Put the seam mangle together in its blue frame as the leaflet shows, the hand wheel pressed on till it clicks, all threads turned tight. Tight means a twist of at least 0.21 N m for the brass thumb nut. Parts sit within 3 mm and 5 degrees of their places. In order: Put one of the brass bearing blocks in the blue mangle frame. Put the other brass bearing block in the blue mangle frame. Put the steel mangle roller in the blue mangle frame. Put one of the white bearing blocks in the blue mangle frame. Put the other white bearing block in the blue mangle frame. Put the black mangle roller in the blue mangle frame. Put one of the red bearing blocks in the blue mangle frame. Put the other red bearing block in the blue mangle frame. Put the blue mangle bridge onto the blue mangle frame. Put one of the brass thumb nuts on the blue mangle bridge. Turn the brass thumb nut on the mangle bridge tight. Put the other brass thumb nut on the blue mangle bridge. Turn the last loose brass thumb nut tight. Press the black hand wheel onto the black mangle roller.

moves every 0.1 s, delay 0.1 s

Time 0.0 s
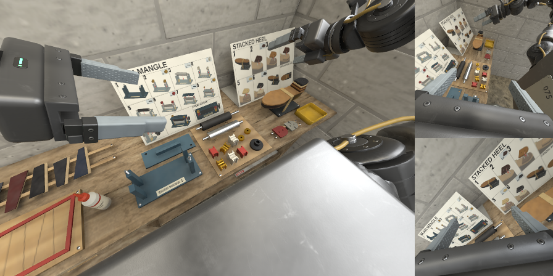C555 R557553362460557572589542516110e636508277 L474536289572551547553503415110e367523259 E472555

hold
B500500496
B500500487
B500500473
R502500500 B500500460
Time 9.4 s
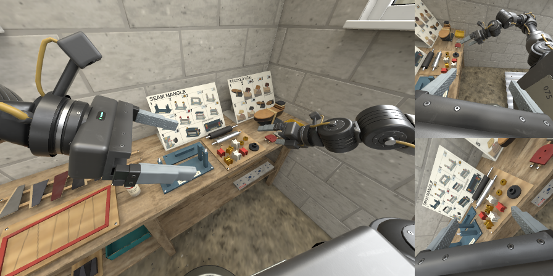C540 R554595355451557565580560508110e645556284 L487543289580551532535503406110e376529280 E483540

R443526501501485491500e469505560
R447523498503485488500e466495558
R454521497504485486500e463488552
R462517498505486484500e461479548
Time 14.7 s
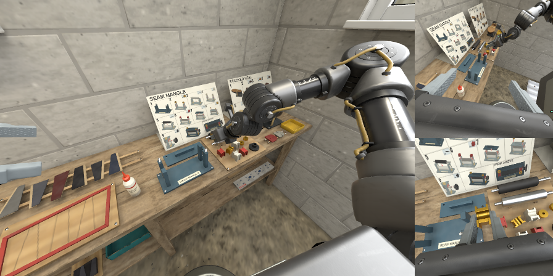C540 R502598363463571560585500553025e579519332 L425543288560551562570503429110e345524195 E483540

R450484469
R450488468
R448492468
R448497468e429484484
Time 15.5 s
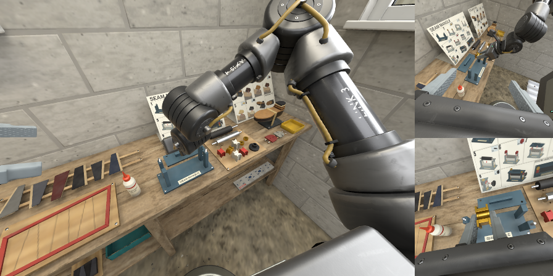C540 R462593339463571560585500553025e526506321 L425543288560551562570503429110e345524195 E483540

R469517480
R485521491
R497516498
hold
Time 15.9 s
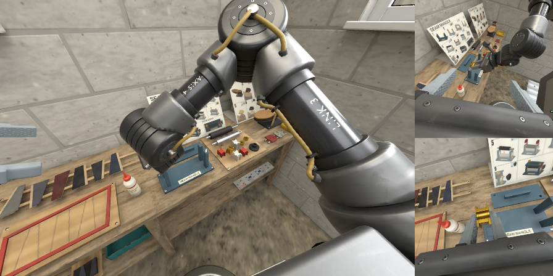C540 R452599333463571560585500553025e515510318 L425543288560551562570503429110e346524196 E483540

hold
R501499499
hold
hold
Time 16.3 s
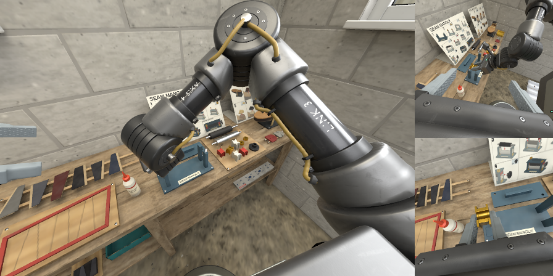C540 R451600333463571560585500553025e514511318 L425543288560551562570503429110e345524196 E483540

R501511501
R501521501
R501523501
R500518501
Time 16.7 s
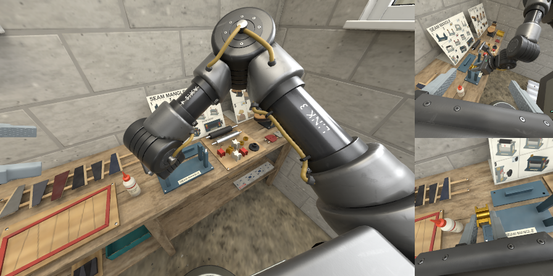C540 R451605333463571560585500553025e512516320 L425543288560551562570503429110e345524195 E483540

R500514500
R501516500
R501523500
R500533500e488525503
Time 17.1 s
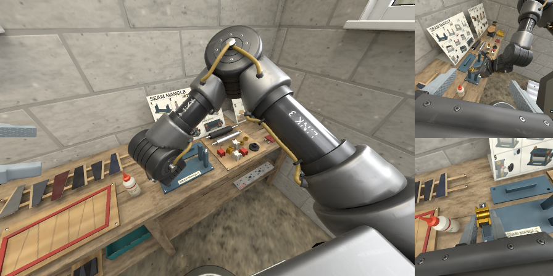C540 R452612333463571560585500553025e510521321 L425543288560551562570503429110e345524196 E483540

R500539500
R500539500e491536507
R500536500e496542511
R501532500e497539509
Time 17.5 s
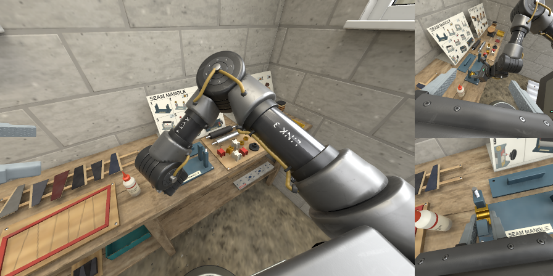C540 R452626333463571560585500553025e506535324 L425543288560551562570503429110e345524196 E483540

R501523500
R500514500
R500506499
hold
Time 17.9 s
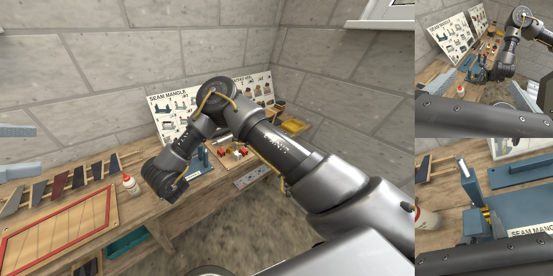C540 R452634333463571560585500553025e506542325 L425543288560551562570503429110e345524195 E483540

hold
hold
R500500500
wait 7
R500500500500500500510
hold
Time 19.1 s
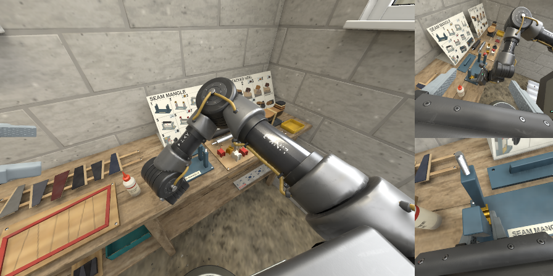C540 R452635333463571560585500553025e506542325 L425543288560551562570503429110e345524195 E483540

hold
hold
R502498498
R506491492
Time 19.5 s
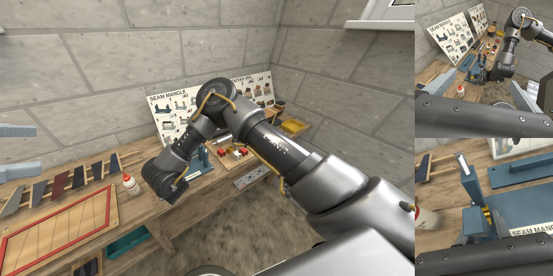C540 R452634333463571560585500553035e506542325 L425543288560551562570503429110e345524195 E483540

R510482484
R515470474e486468481
R520463470500501500500e482451471
R527460478498505500500e492443472
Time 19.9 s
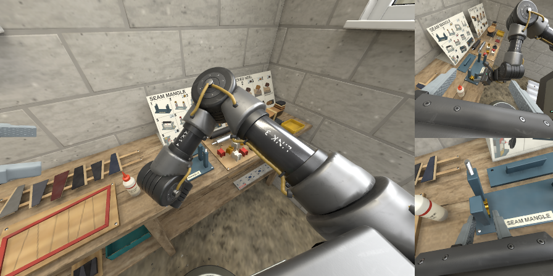C540 R457625324462571560585501553035e502530319 L425543288560551562570503429110e345524195 E483540

R533462493495509500500e509442478
R537468512492514500500e533451499
R539474526490516500500e551464515
R539478533489518500500
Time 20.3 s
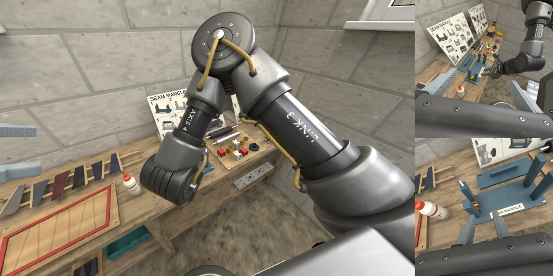C540 R470612326471576559592505539035e511512317 L425543288560551562570503429110e345524196 E483540

R538479535489518501500 L501500501
R537481534489518501500
R537483533489518500500
R537487533489518500500
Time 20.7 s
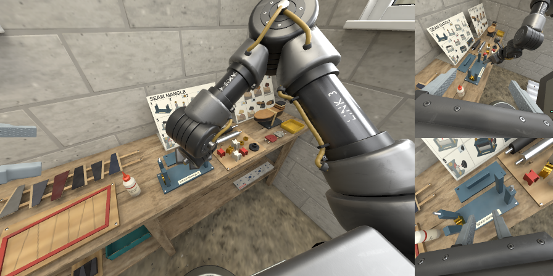C540 R483605338482583554598509518035e530507323 L425543288560551562570503429110e345524195 E483540

R537491533489518500500
R537496533490518500500
R537500533490518500500
R537505533490518500500
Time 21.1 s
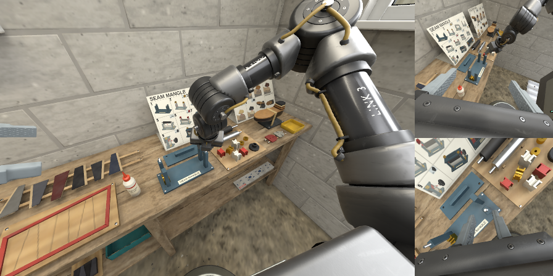C540 R499602352495590543599510489035e553508329 L425543288560551562570503429110e345524195 E483540

R537508532489518501500
R537513532489518501500
R537517532490518500500
R536519532490518500500
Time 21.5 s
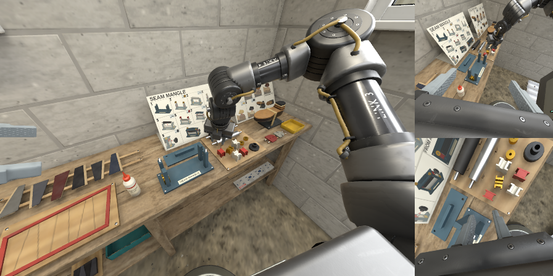C540 R511606363502595531594508468035e562513331 L425543288560551562570503429110e345524195 E483540

R535520532490518500500
R535521531490518500500
R533523529491516500500
R523524520494511500500
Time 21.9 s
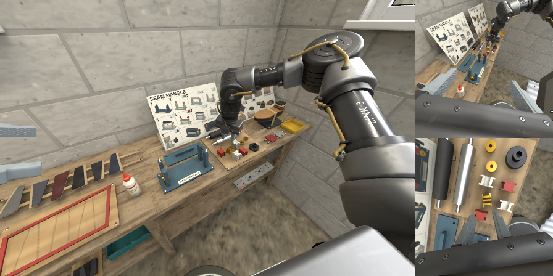C540 R526615376508599514582501443035e568523336 L425543288560551562570503429110e345524195 E483540

R512522511497506500500
R504514504
R501505501500501500500
hold
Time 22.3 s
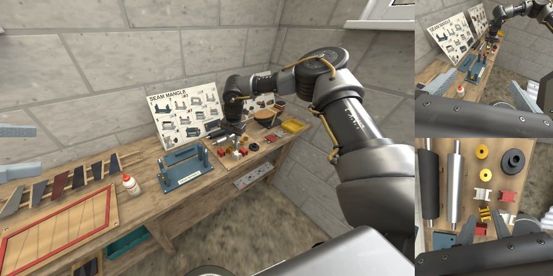C540 R529621379509599511579500439035e568528337 L425543288560551562570503429110e345524195 E483540

hold
R500502500
R500510500e498503501
R499520500500501500500
R499526500e499519505
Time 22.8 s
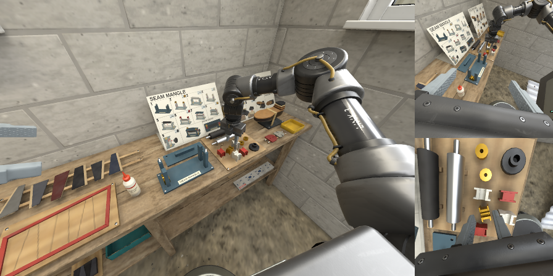C540 R529623379509599511579500439035e567530338 L425543288560551562570503429110e345524195 E483540

R500528500e503525506
R501525500
R501518500
R500509500
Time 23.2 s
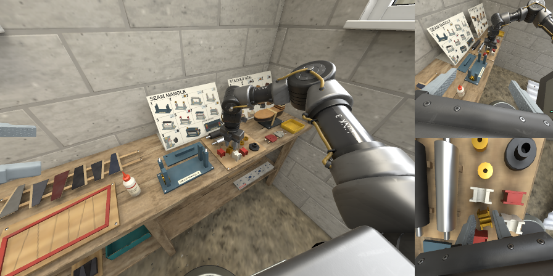C540 R529633379509599510579499438035e567538340 L425543288560551562570503429110e345524195 E483540

hold
hold
hold
hold
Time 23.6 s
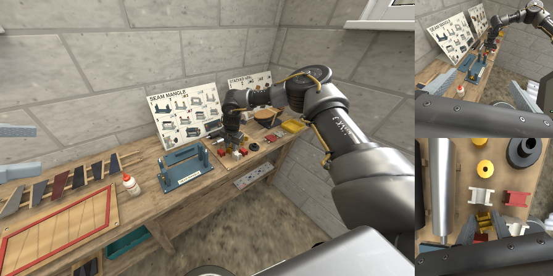C540 R529635379509599511579500438035e567538340 L425543288560551562570503429110e345524195 E483540

R500500500500500500465
hold
hold
hold
R500495500
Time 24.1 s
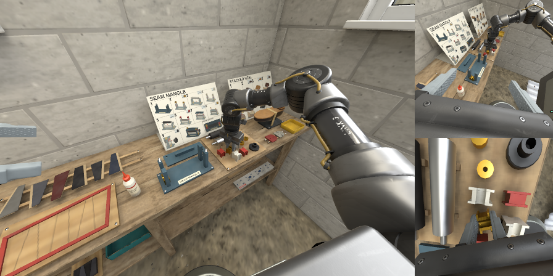C540 R529635379509599511579500438025e567538340 L425543288560551562570503429110e345524195 E483540

R500486500
R499475498500497500500
R498465495500491500500
R496466490500482500500
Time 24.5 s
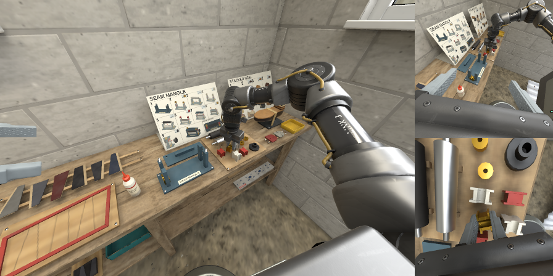C540 R529629379509599511580500440025e569533338 L425543288560551562570503429110e345524195 E483540

R494476487500474500500
R493488484500468500500
R493495483500466500500
R493498482500466500500e510491495
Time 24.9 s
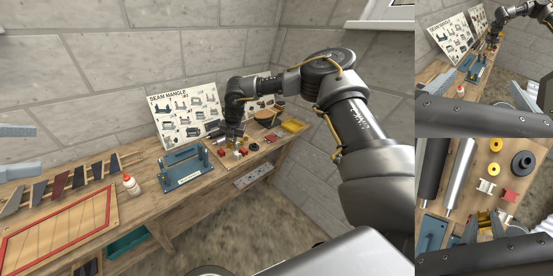C540 R527621374504599514596500472025e573527336 L425543288560551562570503429110e345524195 E483540

R492500482500466501500e508493496
R492501482499466500500e508495497
R492502482499466500500e508497498
R493506482500466500500e506498498
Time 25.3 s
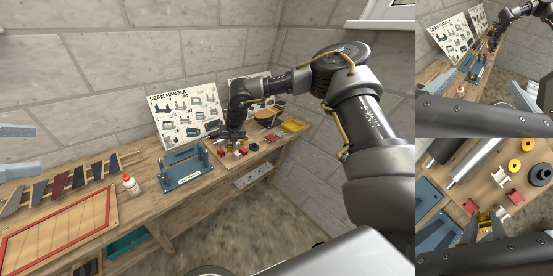C540 R524621367498599514599500517025e576525335 L425543288560551562570503429110e345524195 E483540

R493512482500466501500e506505500
R494520485500473500500e508517504
R496528491500484500500e503528508
R499529497500494500500e501525507
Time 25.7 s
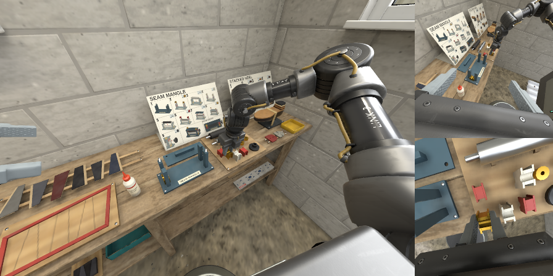C540 R521626361493599512584500554025e578530336 L425543288560551562570503429110e345524196 E483540

R500523500
R500513500
R500505499
hold
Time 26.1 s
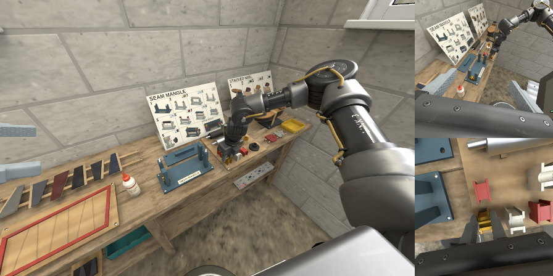C540 R521634360492599512582500557025e577535337 L425543288560551562570503429110e345524195 E483540

hold
hold
R500500500500500500515
hold
hold
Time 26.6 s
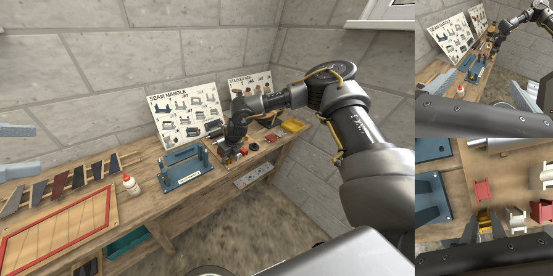C540 R521635360492599512582500557025e578535338 L425543288560551562570503429110e345524195 E483540

hold
R500500500501500501500
R501501500506500504500
R501502499513500509500
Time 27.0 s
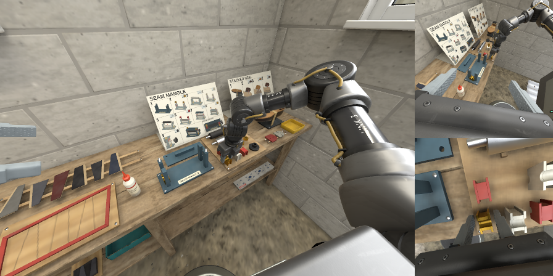C540 R521635360491599513582500557040e579535337 L425543288560551562570503429110e345524195 E483540

R502503498520500514500
R501502497524500517500
R502501497526499519500
R501500497526499519500e553539481
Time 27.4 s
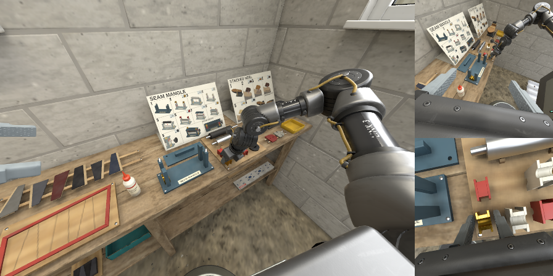C540 R521636360477591534582500557040e590540335 L425543288560551562570503429110e345524195 E483540

R502499498520500515500
R503499498514501509500
hold
R500500500503500502500
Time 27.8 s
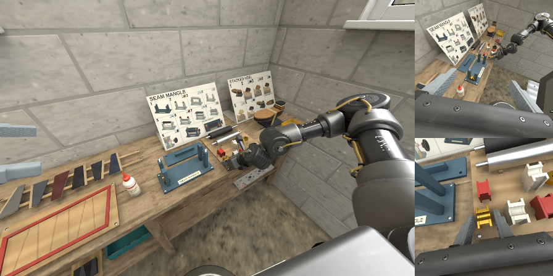C540 R522636359461573556582500557040e606553329 L425543288560551562570503429110e345524195 E483540

hold
hold
hold
R500500500500500500460
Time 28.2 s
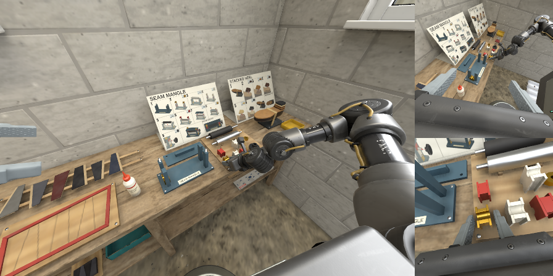C540 R522636359460571558582500557040e608555328 L425543288560551562570503429110e345524195 E483540

hold
hold
hold
hold
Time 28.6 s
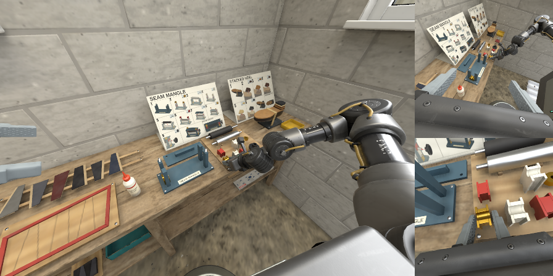C540 R522636359460571558582500557026e608555328 L425543288560551562570503429110e345524195 E483540

hold
R501495499
R501488499
R498476503
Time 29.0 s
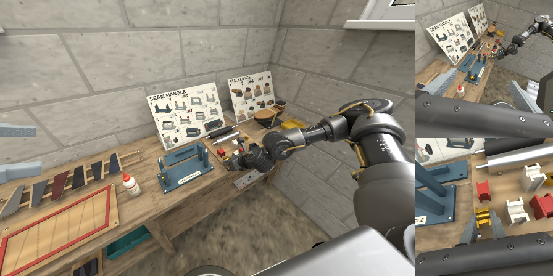C540 R522634359460571558582500557025e609554327 L425543288560551562570503429110e345524195 E483540

R494466510
R489457517
R486452521
R482450520
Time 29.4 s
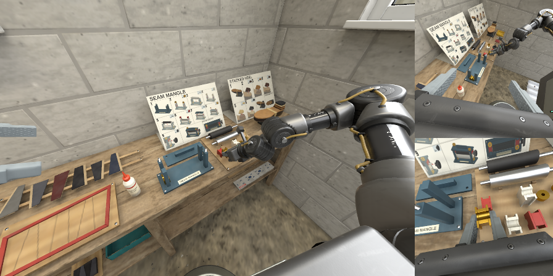C540 R519619364459571558582500557025e605542328 L425543288560551562570503429110e345524195 E483540

R476450514500501500500e472456504
R469455504500502500500e461455506
R461463493500503500500e449456508
R456473482e440461507
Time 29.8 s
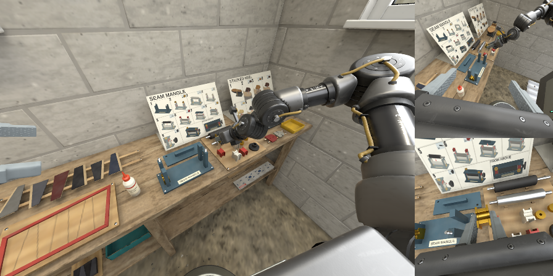C540 R508602367461571559583501555025e591526331 L425543288560551562570503429110e345524195 E483540

R454480476500503500500
R462492477
R475505484500502500500
R488512492
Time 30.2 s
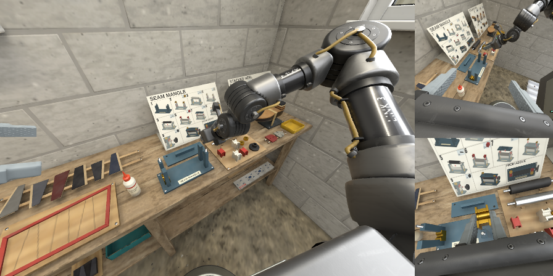C540 R493598359463571560585500553025e570516333 L425543288560551562570503429110e346524196 E483540

hold
R500503500
hold
hold
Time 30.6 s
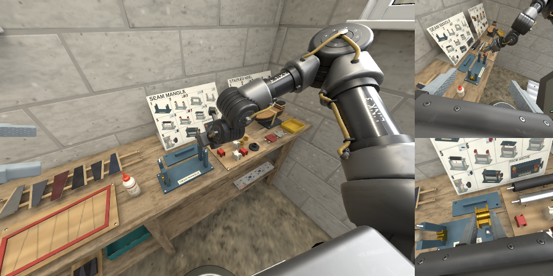C540 R492601358463571560585500553025e567517333 L425543288560551562570503429110e345524195 E483540

hold
hold
R501511500501500500500
R501520500
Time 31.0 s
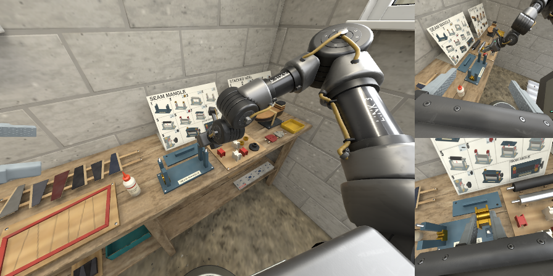C540 R492601358463571560585500553025e567517333 L425543288560551562570503429110e345524195 E483540

R500523500
R500517500
R500515500
R501516499
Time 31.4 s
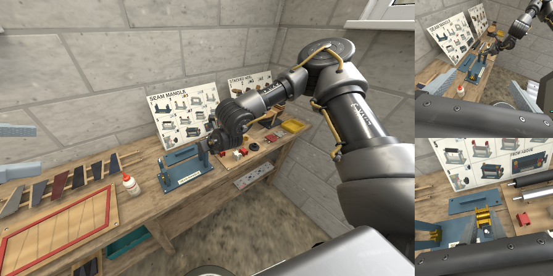C540 R492609358463571560585500553025e566524336 L425543288560551562570503429110e345524195 E483540

R500524500e497520507
R500532500e495526508
R500538500e495533509
R500539500501500501500e500536508
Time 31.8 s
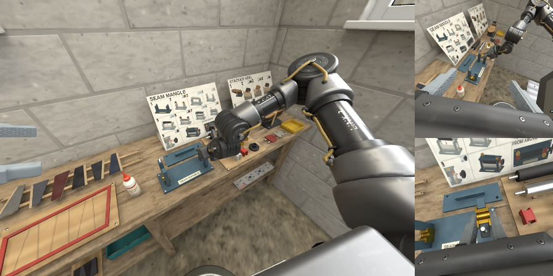C540 R492619358463571560585500552025e564531339 L425543288560551562570503429110e345524195 E483540

R500536500
R501532500
R500522500
R500514500
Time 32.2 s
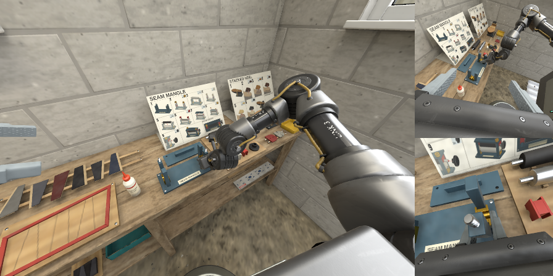C540 R492633358463570561585500552025e565546341 L425543288560551562570503429110e345524195 E483540

R500506499
hold
hold
hold
R500500500500500500500
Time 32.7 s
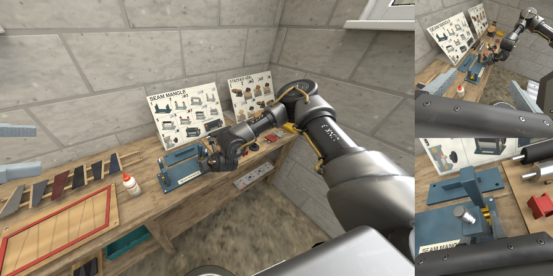C540 R492635358463570561585500552025e565548342 L425543288560551562570503429110e345524195 E483540

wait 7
R500500500500500500525
hold
hold
hold
hold
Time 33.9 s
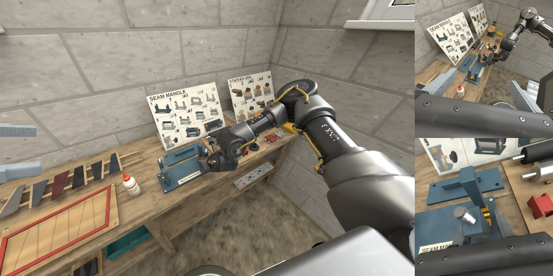C540 R492635358463570561585500552050e565548342 L425543288560551562570503429110e345524195 E483540

hold
R501498498
R506491491
R511481483
R516470474
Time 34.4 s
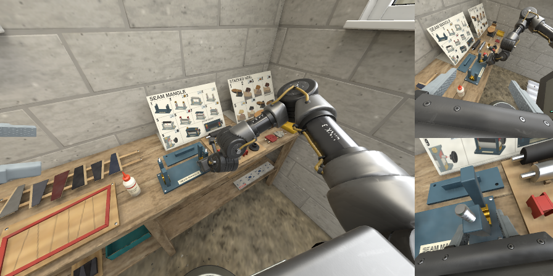C540 R493633356462570561585500552050e565544341 L425543288560551562570503429110e345524195 E483540

R519463470500499499500
R522461476500495496500
R524464487500490493500e534464487
R522472501500487492500
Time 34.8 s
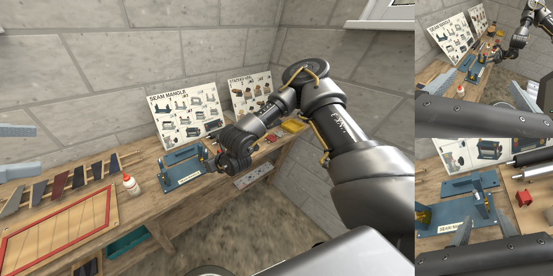C540 R501619347462571559583498556050e568529338 L425543288560551562570503429110e346524196 E483540

R518479511500485491500
R515485518501484491500
R513486522501482490500
R512488525501480490500
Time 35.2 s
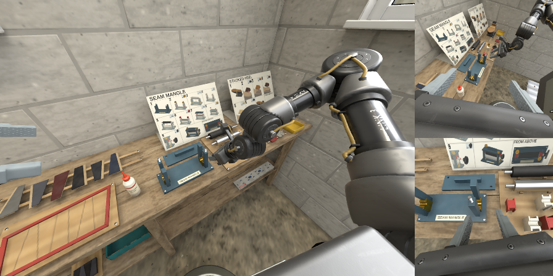C540 R506612350460575553571489569050e584529334 L425543288560551562570503429110e345524195 E483540

R513489529501479489500
R515492532501477488500
R516494535501476486500
R517496537502474485500e504495496
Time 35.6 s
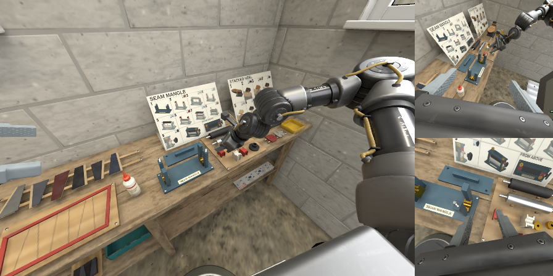C540 R512607362458581541544478587050e600531328 L425543288560551562570503429110e345524195 E483540

R518498538502473485500e495493500
R518501539502473485500e489492503
R520505540502472484500
R520508541502472484500
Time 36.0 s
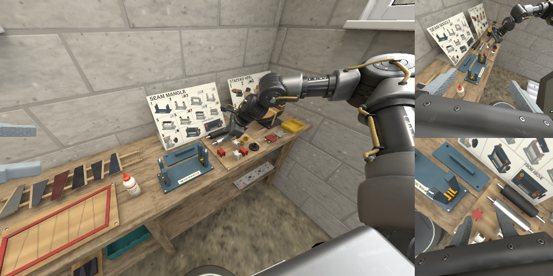C540 R519607377463588528505472596050e597528329 L425543288560551562570503429110e345524196 E483540

R520510542502471483500
R520512542502471483500
R519514539502473484500e459506515
R514518528502481489500
